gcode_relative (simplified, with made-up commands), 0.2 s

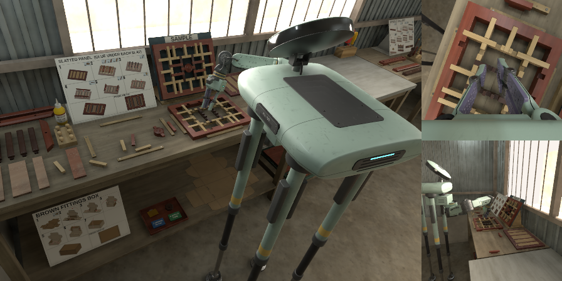R 577 112 84, -23 35 -91, 84 54 0, 22. Base. Camera -547 612 861, 70 -34 -63, -35 -93 11

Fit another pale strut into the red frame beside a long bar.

G91 G1 X-13.2 Y44.7 Z0.0 A0.1 B0.0 C6.3 S21.9
